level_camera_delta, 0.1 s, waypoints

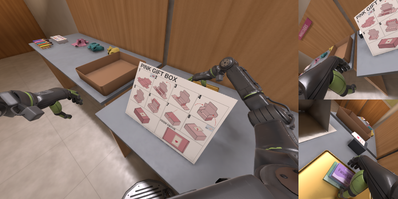R 298 454 542, -1 100 1, -86 -1 52, 84, tips 15 -3 125, 21 96 125, 4 96 125, -13 96 122, -28 96 106. L -307 338 280, 5 98 19, -27 19 -94, 50, tips 15 -14 124, 21 -79 126, 4 -80 125, -12 -79 121, -28 -82 109. Base. Camera 1357, 0 71 70, 100 0 0

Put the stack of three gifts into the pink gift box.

R500510500500500500500t500500500i500500500m500500500r500500500l499501500 L500500500500500500501t500499500i500500500m500500500r500500500l500500500 B500500500
